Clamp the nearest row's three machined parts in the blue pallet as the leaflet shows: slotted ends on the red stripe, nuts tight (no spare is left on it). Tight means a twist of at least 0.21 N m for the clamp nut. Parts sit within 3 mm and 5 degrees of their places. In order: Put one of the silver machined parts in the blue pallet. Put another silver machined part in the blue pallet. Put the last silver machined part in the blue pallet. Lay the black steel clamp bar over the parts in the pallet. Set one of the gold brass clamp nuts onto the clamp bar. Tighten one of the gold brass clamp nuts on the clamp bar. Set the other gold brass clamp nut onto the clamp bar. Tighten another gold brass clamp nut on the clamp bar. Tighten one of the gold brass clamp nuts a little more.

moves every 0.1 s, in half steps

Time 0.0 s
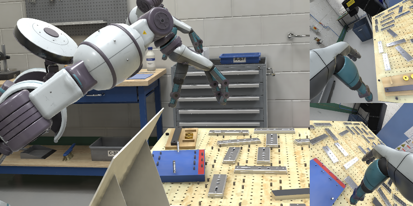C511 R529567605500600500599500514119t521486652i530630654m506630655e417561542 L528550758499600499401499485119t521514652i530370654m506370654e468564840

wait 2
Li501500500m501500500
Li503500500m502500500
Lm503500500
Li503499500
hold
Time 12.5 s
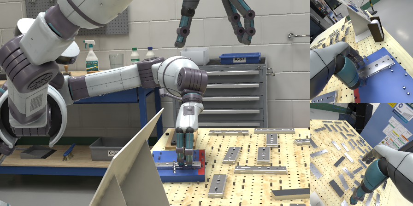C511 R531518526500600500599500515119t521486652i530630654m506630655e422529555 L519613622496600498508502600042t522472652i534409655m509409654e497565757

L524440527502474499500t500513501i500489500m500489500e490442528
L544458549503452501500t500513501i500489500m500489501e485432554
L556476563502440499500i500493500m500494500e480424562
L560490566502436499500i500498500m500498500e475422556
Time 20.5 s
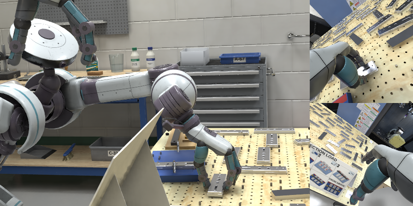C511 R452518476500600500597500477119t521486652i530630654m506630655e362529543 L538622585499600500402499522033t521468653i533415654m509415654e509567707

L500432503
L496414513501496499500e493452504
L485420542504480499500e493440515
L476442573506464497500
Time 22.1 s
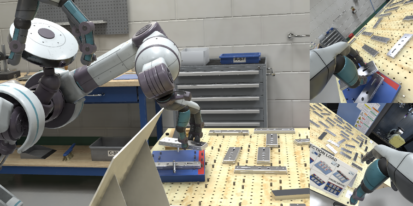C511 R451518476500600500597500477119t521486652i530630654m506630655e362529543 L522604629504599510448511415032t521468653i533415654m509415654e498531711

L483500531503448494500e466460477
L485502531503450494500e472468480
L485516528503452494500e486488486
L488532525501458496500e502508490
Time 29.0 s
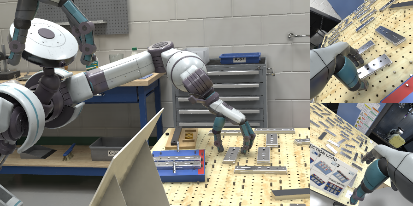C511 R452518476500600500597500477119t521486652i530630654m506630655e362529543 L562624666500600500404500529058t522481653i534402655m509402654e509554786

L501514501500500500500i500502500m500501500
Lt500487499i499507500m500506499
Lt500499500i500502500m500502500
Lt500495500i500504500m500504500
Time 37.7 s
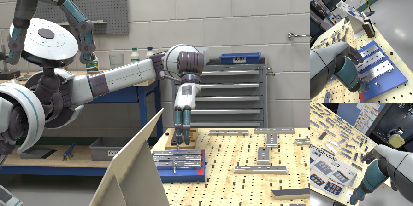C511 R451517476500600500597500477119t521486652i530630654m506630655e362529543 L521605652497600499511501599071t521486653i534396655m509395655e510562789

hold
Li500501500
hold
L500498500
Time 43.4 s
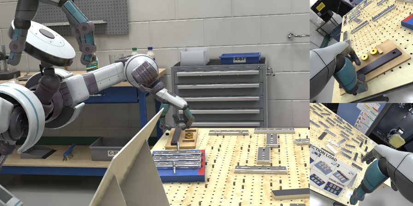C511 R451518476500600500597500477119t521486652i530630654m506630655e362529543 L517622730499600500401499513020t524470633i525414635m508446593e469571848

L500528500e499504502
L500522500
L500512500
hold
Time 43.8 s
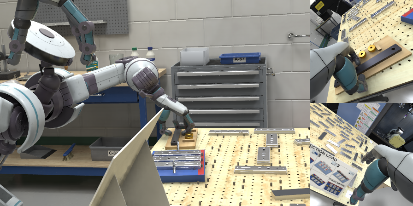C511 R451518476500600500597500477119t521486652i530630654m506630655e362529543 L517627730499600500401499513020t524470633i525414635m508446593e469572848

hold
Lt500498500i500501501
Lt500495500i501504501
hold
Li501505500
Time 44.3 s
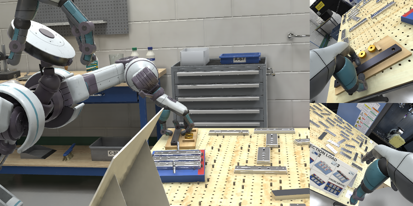C511 R451518476500600500597500477119t521486652i530630654m506630655e362529543 L517627730499600500401499513015t524466633i526417635m508446593e469572848

Li500505500
Lt500499500i500505500
Lt500498500i500499501
Lt500497500
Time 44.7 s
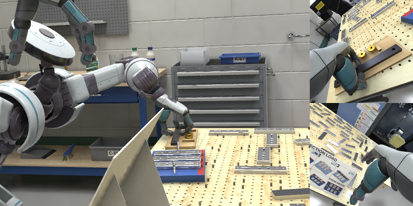C511 R451518476500600500597500477119t521486652i530630654m506630655e362529543 L517627730499600500401499513011t524464633i526420635m508446593e469572848

Lt500497500i500498500
Lt499497500
hold
Lt500499498i500504499
Lt501491495i501511496m500500497
Lt502483491i503518492m500501496
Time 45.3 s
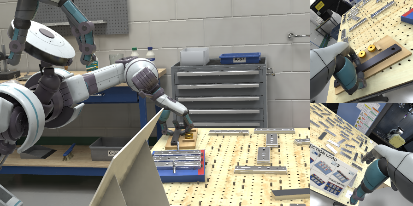C511 R451518476500600500597500477119t521486652i530630654m506630655e362529543 L517627730499600500401499513008t524461633i526420634m508446592e469572848

Lt502482491i503518492m500500496
Lt502481491i503518492m500500496
Lm500500496
Li504519491m500500496
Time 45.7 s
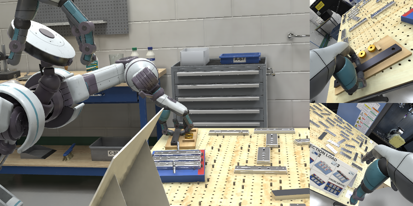C511 R451518476500600500597500477119t521486652i530630654m506630655e362529543 L517627730499600500401499513007t524461633i526421634m508446587e469572848

L501500504m500500496
L503500516
L503500524m501500496
L502500520
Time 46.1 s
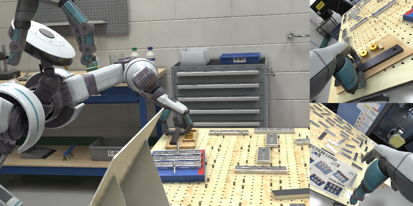C511 R451518476500600500597500477119t521486652i530630654m506630655e362529543 L518627733499600500401499513007t525461633i528421635m509446582e466573850

hold
Lt502481491m500499498
hold
Lt502485493i501514493
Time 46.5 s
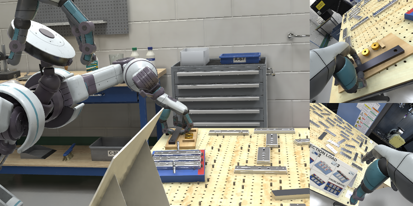C511 R451518476500600500597500477119t521486652i530630654m506630655e362529543 L518627734499600500401499513007t524461633i528421635m509445579e465574851

Lt501495498i500505498m500500501
Lt500501500i501500500m500501501
Li500499500
Lt500501500
Li499499500
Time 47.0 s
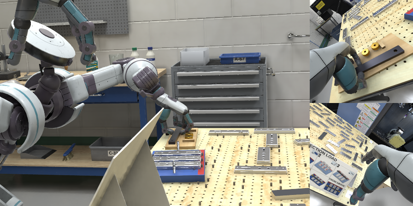C511 R451518476500600500597500477119t521486652i530630654m506630655e362529543 L518627734499600500401499513010t524463633i528420635m509446580e465574851

Lt500503500i500497500
Lt500507500i499493500m500500504
Lt500509500i498492500m500500507
Lt500505500i497492500m500500508
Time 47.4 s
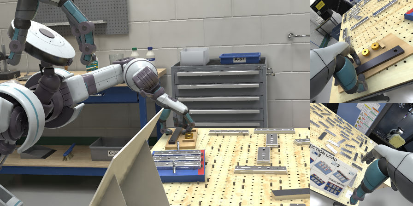C511 R451518476500600500597500477119t521486652i530630654m506630655e362529543 L518627734499600500401499513020t524470633i527413635m509446585e465574851

Lm499500508
Lt500499500i497497501m499500506
L499500498
L496502487i498500501
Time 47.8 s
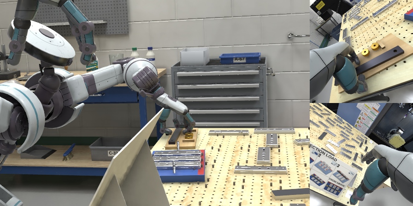C511 R451518476500600500597500477119t521486652i530630654m506630655e362529543 L518626734499600500401499513022t524470633i525410635m508446592e465573851

L495504474i499501501
L496504478
Li499502500
hold
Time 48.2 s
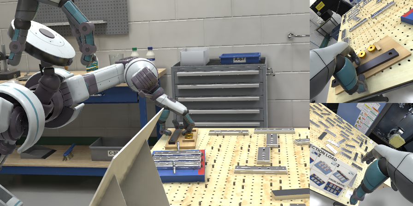C511 R452518476500600500597500477119t521486652i530630654m506630655e362529543 L517626730499600500401499513021t524470633i525411635m508446592e469573848

hold
Li499502500
Lt500496500i500505500
hold
Li500505500
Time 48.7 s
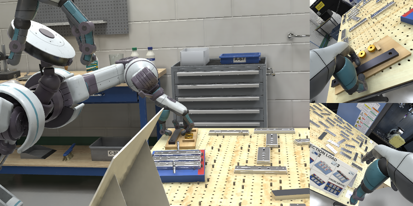C511 R451518476500600500597500477119t521486652i530630654m506630655e362529543 L517627730499600500401499513017t524468633i525415635m508446592e469573848

Li500504500
Lt500499500i500504500
Lt500498500i500504501
Lt500497500i500504501
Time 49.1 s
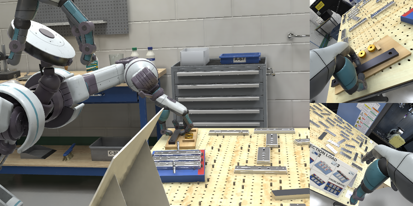C511 R451518476500600500597500477119t521486652i530630654m506630655e362529543 L517627730499600500401499513012t524465633i526419635m508446592e469573848

Lt500497500i500499501
Lt500497500
Lt500499499i500503499
Lt501492496i502512496m500500497
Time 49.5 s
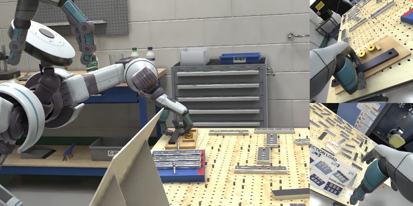C511 R451518476500600500597500477119t521486652i530630654m506630655e362529543 L517627730499600500401499513010t524463633i526419635m508446592e469573848

Lt502484492i503519491m500500496
Lt502482491i504520490
Lt502481491m501500496
Lt502481492m501500496
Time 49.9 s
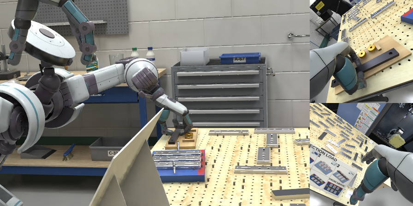C511 R452518476500600500597500477119t521486652i530630654m506630655e362529543 L517627730499600500401499513008t524462632i527422635m508446588e469573848

Li503520490m500500496
Lm500500496
hold
Lm500500496
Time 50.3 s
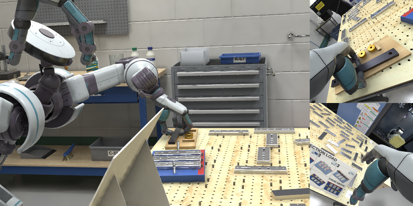C511 R451518476500600500597500477119t521486652i530630654m506630655e362529543 L517627730499600500401499513007t524462633i526422635m509446583e469573848

L500500500
L500496500
L500486500m500498498
L500472500
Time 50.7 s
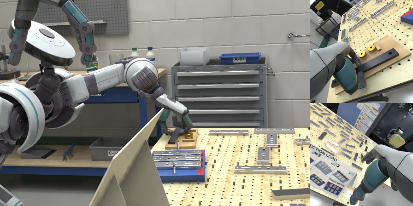C511 R452518476500600500597500477119t521486652i530630654m506630655e362529543 L517626730499600500401499513008t524462633i526422636m509446580e469573848

L499454498e499478498
L498428494e504466491
L499416482e514462485
L498434449e546458457
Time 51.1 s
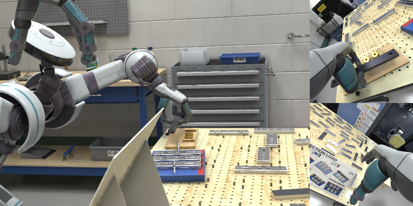C511 R451518476500600500597500477119t521486652i530630654m506630655e362529543 L517613729499600500401499513008t524462633i526422636m509444579e470567847

L496462416e575456428
L495486397502500499500e588456408
L493496392e585456398
L492496392e578462396
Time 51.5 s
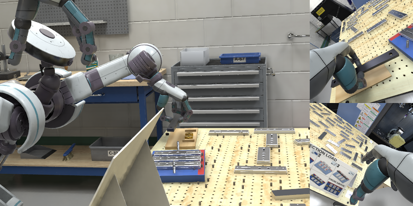C511 R452518476500600500597500477119t521486652i530630654m506630655e362529543 L516609709499600500401499513008t524462633i526422636m509444579e487557828

L492494394e571466392
L493496396e562470390
L493496396500498500500e557476388
L492498394e551478387
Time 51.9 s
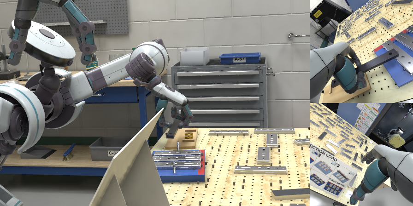C511 R452518476500600500597500477119t521486652i530630654m506630655e362529543 L514609686499600501401499512008t524462633i526422636m509444579e501551804

L494496393e542480388
L494496393498500499500e534482386
L493496396e526484390
L493496396e522490389
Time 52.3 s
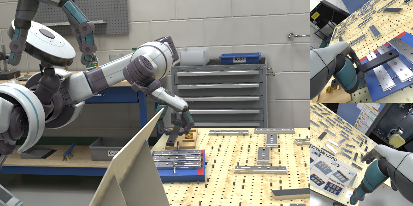C511 R452518476500600500597500477119t521486652i530630654m506630655e362529543 L513609663499600501401499512008t524462633i526422636m509444579e509547779

L493496398e516492389
L494498406e509490402
L494502421
L496510445
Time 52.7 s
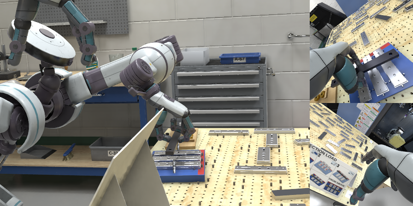C511 R452518476500600500597500477119t521486652i530630654m506630655e362529543 L512609642499600501401499512008t524462633i526422636m509444579e512546758

L497516470
L501510489
hold
L501496502500498500500
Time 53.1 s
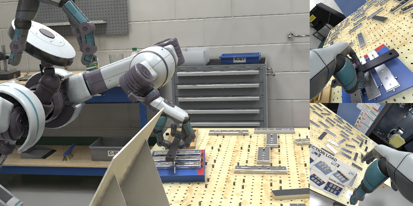C511 R452518476500600500597500477119t521486652i530630654m506630655e362529543 L512612638499600500401499512008t524462633i526422636m509444579e513548753

L498496501
hold
L500498500499500498500
L502500501497492497500
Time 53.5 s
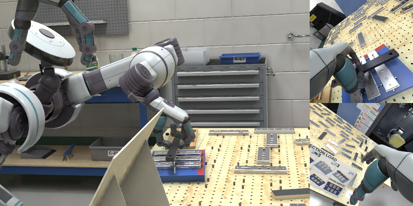C511 R452518476500600500597500477119t521486652i530630654m506630655e362529543 L512612638499600501401499511008t524462633i526422636m509444579e513548752

L502500499497486497500
L500500500499490498500i504520488
hold
hold
